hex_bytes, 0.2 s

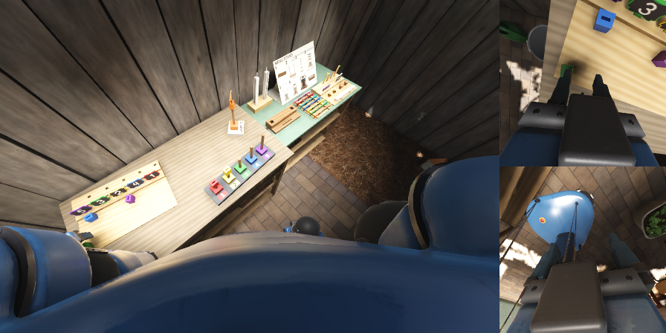R 186 793 82, 0 100 1, 99 0 14, 94. L -698 757 60, -24 94 25, 71 0 70, 44. Base. Camera 1648, 0 88 48, 100 0 0

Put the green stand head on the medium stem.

8008008008008008000007DA6BA8797F67F57FE892800800800
